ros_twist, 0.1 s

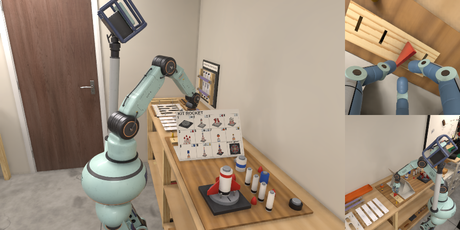R 437 308 957, 0 11 -99, 100 -1 0, 22, tips 0 -19 147, 16 9 146, -16 9 147. Base. Camera -28 -1072 1595, 23 91 -34, 97 -23 2

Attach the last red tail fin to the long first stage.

twist: {linear: {x: -0.001, y: 0.000, z: -0.003}, angular: {x: -0.02, y: 0.03, z: -0.01}}
gripper: {position: 0.021}
thumb: {thumb_x: 0.000, thumb_y: 0.000, thumb_z: 0.000}
index: {index_x: 0.000, index_y: 0.000, index_z: 0.000}
middle: {middle_x: 0.000, middle_y: 0.000, middle_z: 0.000}
cmd_vel: {linear: {x: 0.000, y: 0.000}, angular: {z: 0.00}}
